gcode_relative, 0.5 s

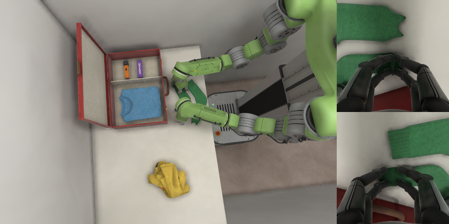R 462 -138 15, 0 0 -100, -37 93 0, 21, tips 18 -19 146, 18 18 145, -18 17 145, -18 -17 145. L 467 46 15, 0 0 -100, 44 90 0, 0, tips 18 9 145, 18 -7 144, -18 -8 145, -18 8 144. Base. Camera 565 253 1257, -2 -19 -98, -99 11 -1

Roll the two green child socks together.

T1 G91 G1 X0.1 Y0.0 Z-0.9 A0.0 B0.0 C0.0 S0.0
T1 M100 (thumb) 0.0 15.5 -5.0
T1 M100 (index) 0.0 -21.9 -7.6
T1 M100 (middle) 0.0 -22.3 -8.2
T1 M100 (ring) 0.0 22.5 -8.1
